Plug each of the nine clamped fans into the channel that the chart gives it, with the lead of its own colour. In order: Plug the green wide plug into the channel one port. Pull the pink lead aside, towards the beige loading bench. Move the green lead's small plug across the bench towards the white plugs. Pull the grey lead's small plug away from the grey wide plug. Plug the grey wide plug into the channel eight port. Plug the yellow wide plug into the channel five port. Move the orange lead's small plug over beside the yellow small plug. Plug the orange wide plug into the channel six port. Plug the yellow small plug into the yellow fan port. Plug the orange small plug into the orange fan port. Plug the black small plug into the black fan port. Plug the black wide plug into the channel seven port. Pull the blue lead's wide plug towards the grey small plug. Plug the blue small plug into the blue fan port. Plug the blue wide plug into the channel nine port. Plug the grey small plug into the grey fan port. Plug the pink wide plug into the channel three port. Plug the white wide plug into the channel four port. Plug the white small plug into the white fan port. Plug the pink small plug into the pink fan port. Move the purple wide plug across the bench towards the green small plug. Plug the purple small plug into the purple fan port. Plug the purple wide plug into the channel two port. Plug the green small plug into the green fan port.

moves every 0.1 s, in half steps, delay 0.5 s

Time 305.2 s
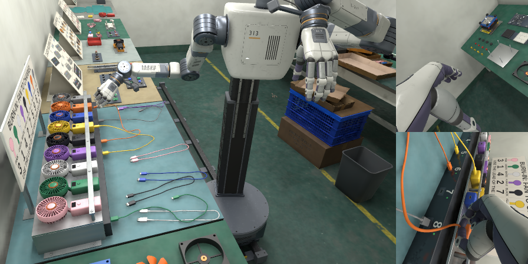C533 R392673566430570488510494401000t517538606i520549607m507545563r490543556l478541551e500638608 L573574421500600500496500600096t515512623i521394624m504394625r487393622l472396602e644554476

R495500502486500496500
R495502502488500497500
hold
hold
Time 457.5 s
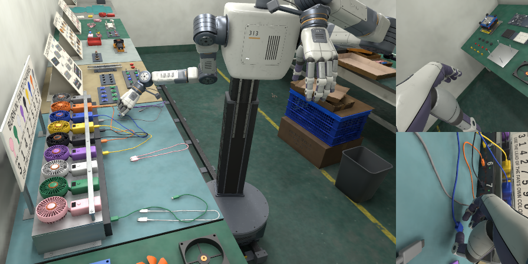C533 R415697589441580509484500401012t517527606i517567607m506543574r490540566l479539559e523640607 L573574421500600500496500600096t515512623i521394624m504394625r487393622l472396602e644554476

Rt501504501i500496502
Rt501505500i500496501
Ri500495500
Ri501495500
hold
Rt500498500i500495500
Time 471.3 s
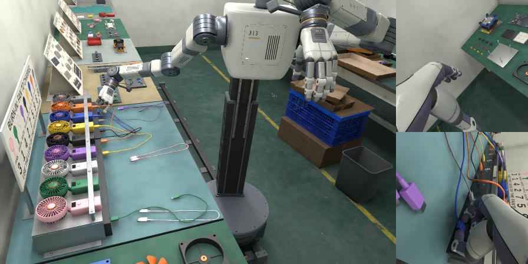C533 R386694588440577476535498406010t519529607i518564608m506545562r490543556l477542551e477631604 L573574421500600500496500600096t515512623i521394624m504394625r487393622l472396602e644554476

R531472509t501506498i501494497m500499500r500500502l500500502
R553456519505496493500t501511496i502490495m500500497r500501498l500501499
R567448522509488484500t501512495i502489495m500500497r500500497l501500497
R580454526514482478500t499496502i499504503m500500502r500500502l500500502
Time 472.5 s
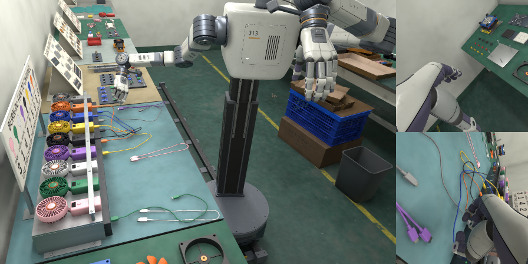C533 R411682596459589478549501413010t517529606i517565608m506543573r490540565l479539558e493625618 L573574421500600500496500600096t515512623i521394624m504394625r487393622l472396602e644554476

R530504511
hold
R498500499500498500500
R498500499
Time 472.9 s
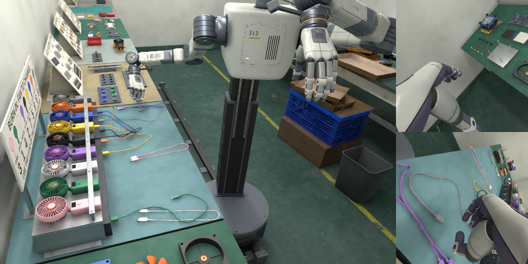C533 R433684604474595482558501419011t517528606i517566608m506543574r490540566l478539559e504623622 L573574421500600500496500600096t515512623i521394624m504394625r487393622l472396602e644554476

hold
R500502500
R499520497
R498540495
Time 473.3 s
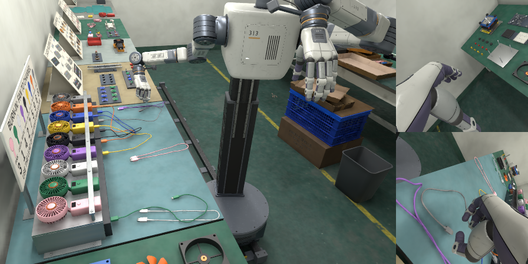C533 R439684606478596483560500420011t517528606i517566608m506543574r490540566l478539559e509621624 L573574421500600500496500600096t515512623i521394624m504394625r487393622l472396602e644554476

R496558494
R494562493
R493554495
R496542494
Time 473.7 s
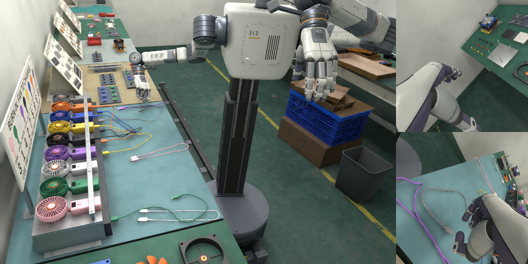C533 R438685606478596483561500421011t517528606i517566608m506543574r490540566l478539559e509621624 L573574421500600500496500600096t515512623i521394624m504394625r487393622l472396602e644554476

R499524497
hold
hold
hold
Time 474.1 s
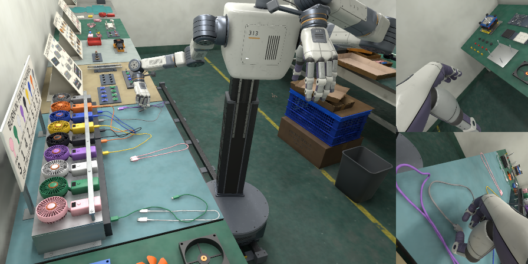C533 R437695605478596483561500421011t517528606i517566608m506543574r490540566l478539559e506625621 L573574421500600500496500600096t515512623i521394624m504394625r487393622l472396602e644554476

Rt500505500i500496501
hold
hold
Ri500495501
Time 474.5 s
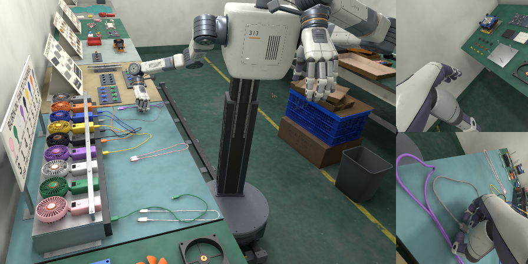C533 R437699604478596483561500421011t517528606i518565607m506543574r490540566l478539559e504626619 L573574421500600500496500600096t515512623i521394624m504394625r487393622l472396602e644554476

Rt500501500
Rt500501500
Rt500502500i500495500
Rt500503500
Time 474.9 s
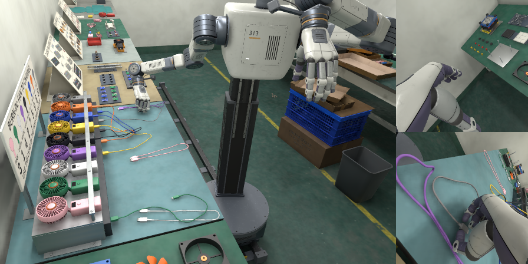C533 R437699604478596483561500421006t517532607i518564607m506543574r490540566l478539559e505627619 L573574420500600500496500600096t515512623i521394624m504394625r487393622l472396602e645554476

hold
Rt500498500i500500501
Rt501502498i501495498m500500499r500500499l501500499
Rt502507496i502491496m500500497r500500497l501500497
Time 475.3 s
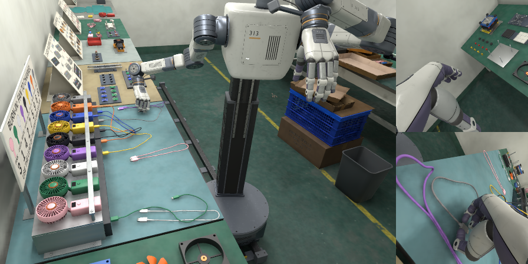C533 R438699603478596483561500421004t517534607i518562608m506543574r490540566l478539559e505627619 L573574420500600500496500600096t515512623i521394624m504394625r487393622l472396602e645554476

Rt501511494i502489494
R498500504t501510495i502490495m500500497r500500497l501500497
R498494504i502489495m500500497r500500497
R498488504m500500497l500500498
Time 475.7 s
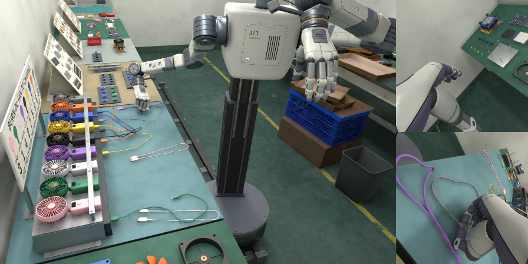C533 R437699604478596483561500421002t517534606i518561607m506543574r490540566l478539559e505627619 L573574420500600500496500600096t515512623i521394624m504394625r487393622l472396602e644554476

R498480499t500507497i501493497m500500497r500500497l500500498
R500470500t500503498i500496498m500500497l500500498
R500464500m500500497r500501497l500501498
R502472501m500500497l500501498
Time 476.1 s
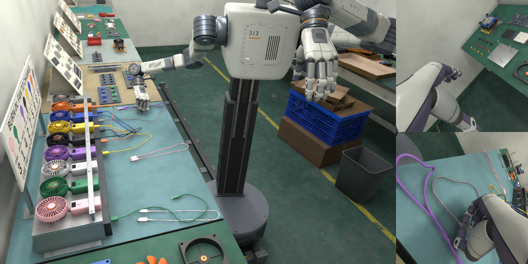C533 R437699604478596483561500421001t518536605i519559607m507543570r490540562l479539556e504627619 L573574420500600500496500600096t515512623i521394624m504394625r487393622l472396602e644554476

Rt501505498i501495498m500501498
Rr500501499l500501499
hold
hold
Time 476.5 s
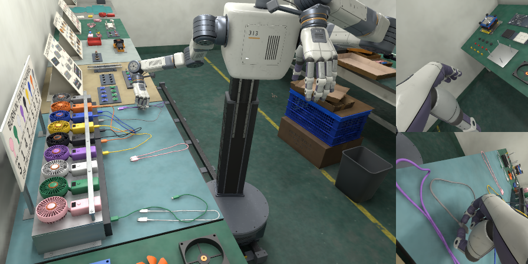C533 R437694604478596483561500421001t518535606i518559607m507543566r490540559l479540553e505625620 L573574421500600500496500600096t515512623i521394624m504394625r487393622l472396602e644554476

R479488493497504501500t500505498m500501499r499501499
R457476488497508501500
R432464481497514501500
R422462479497516501500
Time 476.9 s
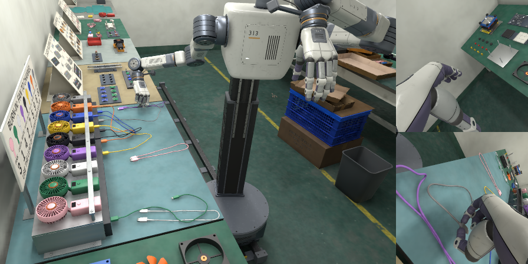C533 R437692604478596483561500421001t518535606i518559607m507544563r490541557l478541551e506624622 L573574421500600500496500600096t515512623i521394624m504394625r487393622l472396602e644554476

R415458476495518502500
R413458475494518504500
R412462472494520504500
R410464472494520504500
R411466470495522502500
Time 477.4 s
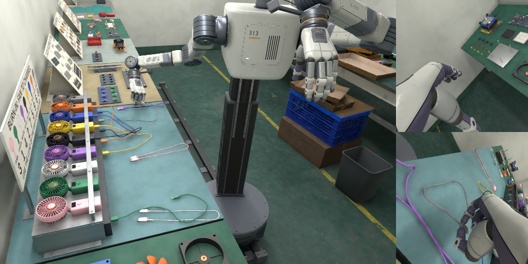C533 R430688602477596483557499418002t517535606i518559607m507545563r490542556l478541551e501624621 L573574421500600500496500600096t515512623i521394624m504394625r487393622l472396602e644554476

R410468472495522502500
R411476470497518503500
R414484471497514503500r500501499
R430496476i501494498
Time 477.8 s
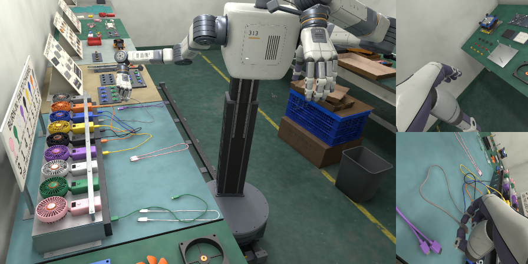C533 R413680597473595483546497412002t517535606i518559607m507545563r490542556l478541551e490622619 L573574421500600500496500600096t515512623i521394624m504394625r487393622l472396602e644554476

R450506485t501507497i501493497
R474508491t501505498i501494497
Ri501495497
hold
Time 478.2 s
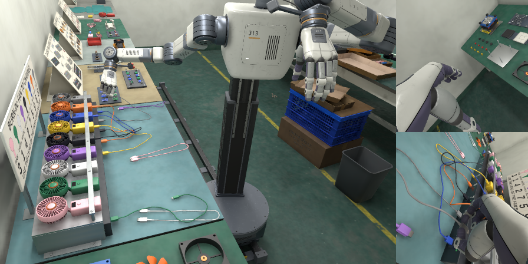C533 R396674592470594483534494406002t517535606i518559607m507545563r490542556l478541551e478621614 L573574421500600500496500600096t515512623i521394624m504394625r487393622l472396602e644554476

hold
Rt500505498
hold
R496500500498500499500
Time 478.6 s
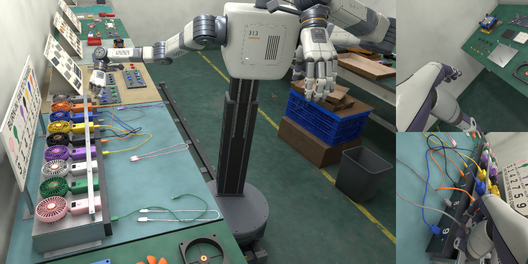C533 R385674588469594483531493405002t518535606i518558608m507545563r490543556l478541551e467618608 L573574421500600500496500600096t515512623i521394624m504394625r487393622l472396602e645554476

R494500499495500498500
R495500498
R496502498
hold
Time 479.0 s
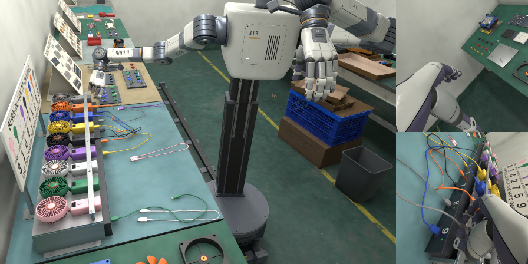C533 R385674588469593483531493405002t518535606i518558607m507545563r490543556l478541551e468619608 L573574421500600500496500600096t515512623i521394624m504394625r487393622l472396602e644554476

hold
hold
R497500501t501506497i501494497
hold
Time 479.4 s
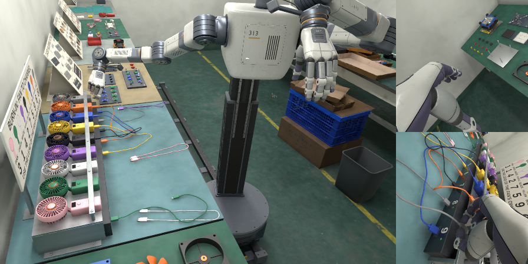C533 R384674588470593481531491405002t517535606i518558607m507545563r490543556l478541551e466618607 L573574421500600500496500600096t515512623i521394624m504394625r487393622l472396602e644554476

R496500500t500507497i501493497
R496500498
R496500498
R496500498t501507497
R496500498
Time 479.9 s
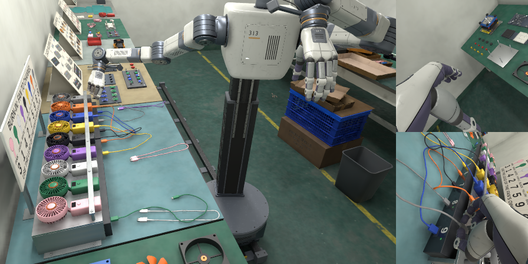C533 R384675588470593481531491405002t518535606i518558607m507545563r490543556l478541551e465618606 L573574421500600500496500600096t515512623i521394624m504394625r487393622l472396602e644554476

hold
R495500498t501509496i502492495
R494500499t501510495i502490494
R494500499t501512494i502489493
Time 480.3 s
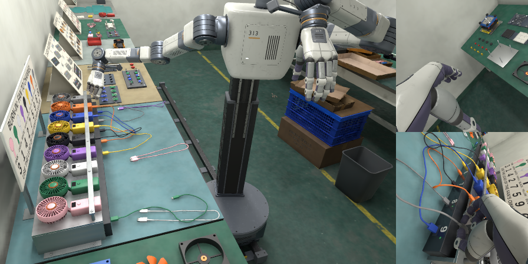C533 R383675588470593481531491405001t517535606i518558608m507545563r490543556l478541551e464618606 L573574421500600500496500600096t515512623i521394624m504394625r487393622l472396602e644554476

R494500499t501513493i502488492
R493500497t501515492i503486491
hold
hold
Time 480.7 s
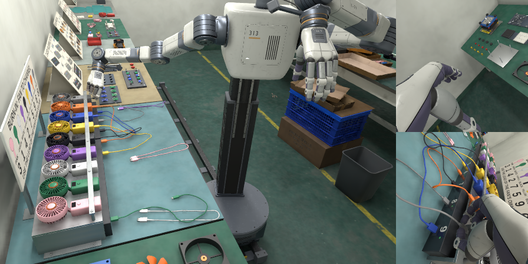C533 R383675588470593481531491405001t518535606i518558608m507545563r490543556l478541551e464617606 L573574421500600500496500600096t515512623i521394624m504394625r487393622l472396602e644554476

R492500499
hold
hold
hold
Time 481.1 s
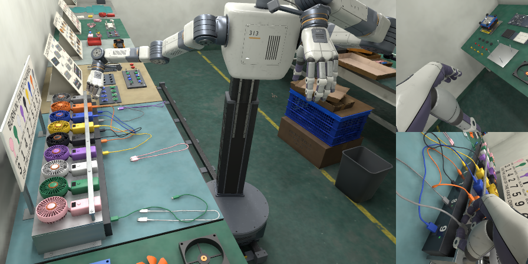C533 R383674588470593481531491405001t519535606i518558607m507545563r490543556l478541551e463617605 L573574421500600500496500600096t515512623i521394624m504394625r487393622l472396602e644554476

hold
R495502498502500501500
R497502497504500502500
R499502497505500502500
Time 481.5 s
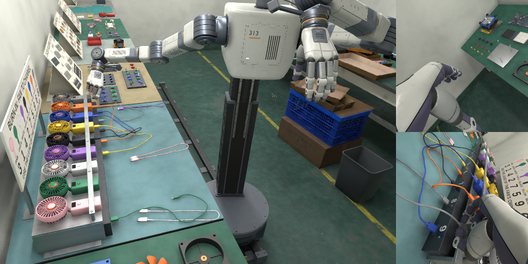C533 R383674588470593481531491405001t519535606i519558607m507545563r490543556l478541551e463617605 L573574421500600500496500600096t515512623i521394624m504394625r487393622l472396602e644554476

R500500496505500502500
hold
hold
R497500497
Rt499513493i502487492
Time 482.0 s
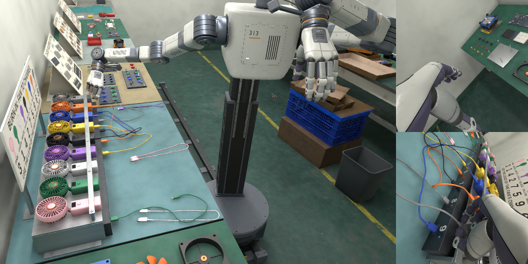C533 R383675588469593482531492405001t519535606i519558607m507545563r490543556l478541551e464617605 L573574421500600500496500600096t515512623i521394624m504394625r487393622l472396602e644554476

R498500495t499514492i502486491
Rt499515492
R497500497
R494502498t501515492i500486491
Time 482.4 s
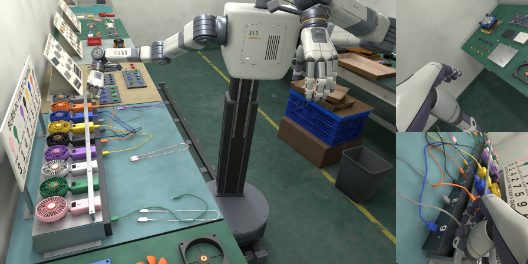C533 R383674587468594484531495405001t519535606i519558607m507545563r490543556l478541551e465618606 L573574421500600500496500600096t515512623i521394624m504394625r487393622l472396602e644554476

hold
hold
hold
hold
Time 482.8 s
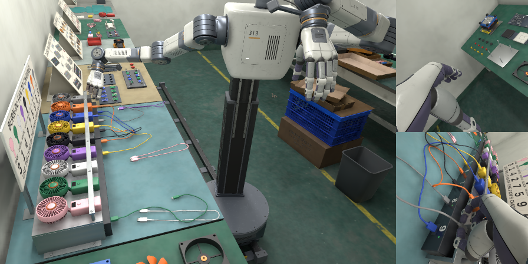C533 R383674587468594484531495405001t518535606i521558607m507545563r490543556l478541551e465618606 L573573421500600500496500600096t515512623i521394624m504394625r487393622l472396602e644554476

R495500498500494500500
R494500499500490500500
R494500499500488500500
R494500499500488500500
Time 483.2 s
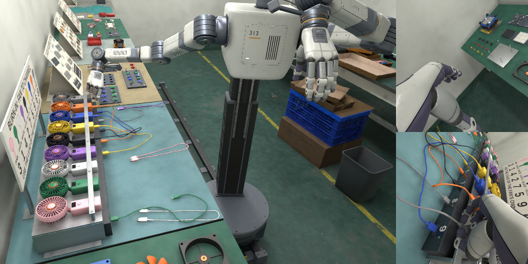C533 R383675587468594484531495405001t517535606i520558608m507545563r490543556l478541551e465618606 L573574421500600500496500600096t515512623i521394624m504394625r487393622l472396602e644554476

hold
R494500499
hold
hold
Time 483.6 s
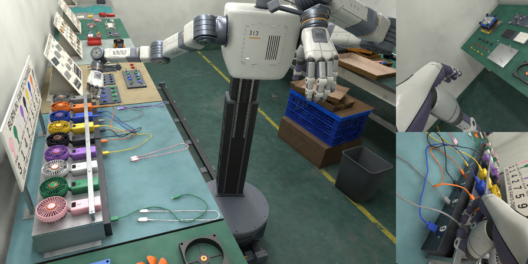C533 R383675587469594483534495406001t517535606i520558608m507545563r490543556l478541551e464617606 L573574421500600500496500600096t515512623i521394624m504394625r487393622l472396602e644554476

R494500499500502500500
R494502499500504500500
R493500497500508500500
R493500495500510500500
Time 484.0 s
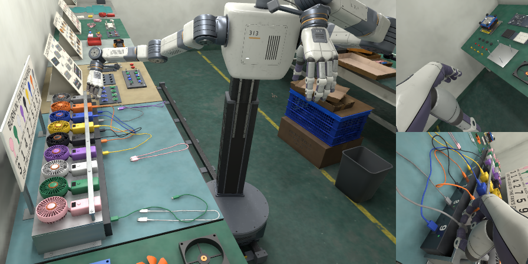C533 R383674587470594482539495408001t517535606i520558608m507545563r490543556l478541551e461616604 L573574421500600500496500600096t515512623i521394624m504394625r487393622l472396602e644554476

R493500495500512500500
R493502495500510500500
hold
hold
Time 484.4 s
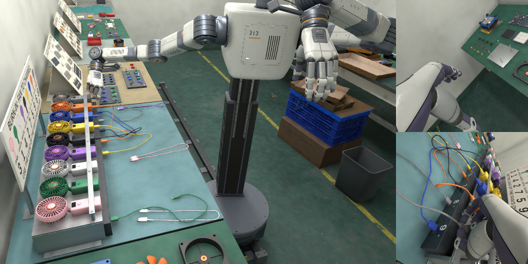C533 R383674588470594482539495408001t517535606i520558608m507545563r490543556l478541551e461616604 L573574421500600500496500600096t515512623i521394624m504394625r487393622l472396602e644554476

R493500497499502502500t503515492
hold
hold
R492502499
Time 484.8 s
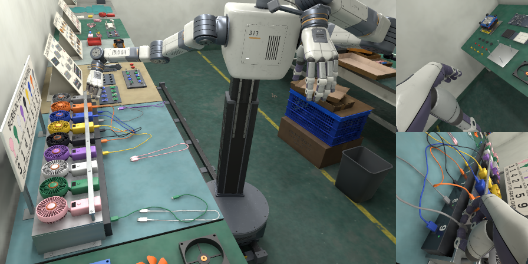C533 R383674587469594484532495406001t517535606i520558608m507545563r490543556l478541551e464617606 L573574421500600500496500600096t515512623i521394624m504394625r487393622l472396602e644554476

hold
hold
hold
R496502498
